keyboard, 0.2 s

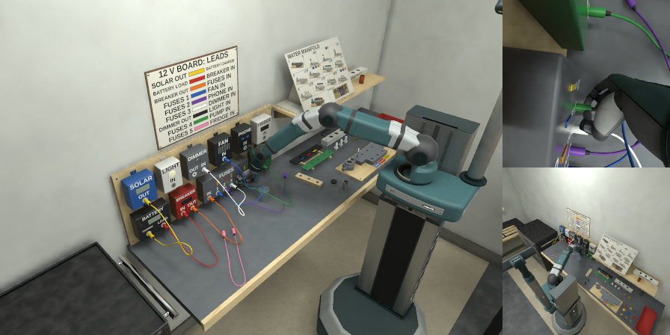R -59 1057 1379, -82 57 -2, 55 79 26, 1, tips 12 36 105, 19 57 107, 6 45 63. Base. Camera 1951, 0 57 82, 100 0 0

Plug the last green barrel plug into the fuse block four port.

> x1 thumb -1 -3 2 index -1 3 3
